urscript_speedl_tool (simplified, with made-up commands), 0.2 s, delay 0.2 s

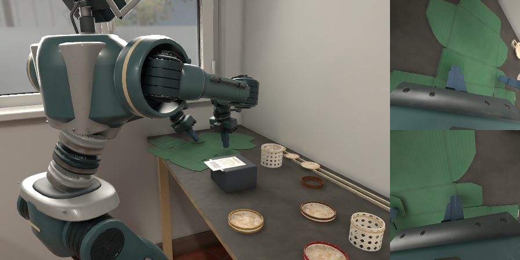R 121 422 1193, 13 98 15, 74 1 -68, 0. L -5 431 1310, 58 80 18, 66 -33 -67, 0. Base. Camera 454, -1 29 96, 100 2 0

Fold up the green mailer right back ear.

right: speedl(in_tool([-0.021, 0.152, 0.019, -0.01, -0.09, 0.12]), a=5)
right: rq_move(254)
left: speedl(in_tool([0.000, 0.000, 0.000, 0.00, 0.00, 0.00]), a=5)
left: rq_move(254)
set_base([0.000, 0.000, 0.00])
